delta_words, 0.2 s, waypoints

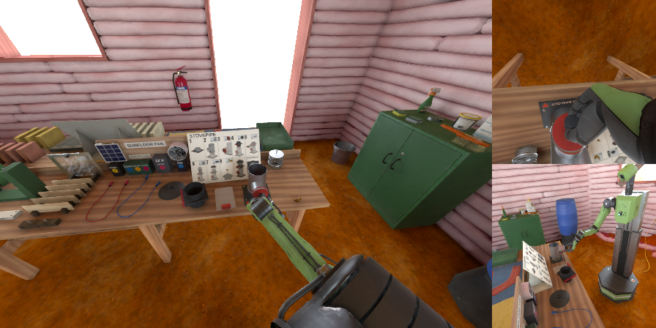R 73 626 532, 28 22 93, -50 86 -5, 21, tips 15 28 124, 24 63 126, 7 64 125, -10 43 56. Base. Head -34 38. Camera 729, 0 62 79, 100 0 0

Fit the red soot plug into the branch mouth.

R left 2 up 1 away 12 tipaway 0 close 15t505536485i496477490m499484493r500500501 B500500500
